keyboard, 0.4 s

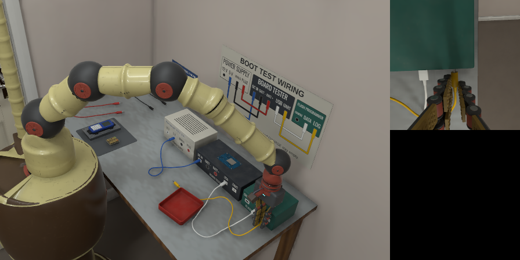R 309 1009 853, 0 100 0, 63 0 -78, 10. Base. Camera 1065, 5 59 80, 100 -8 0

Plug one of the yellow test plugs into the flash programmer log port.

> d11 r2 w9 x10
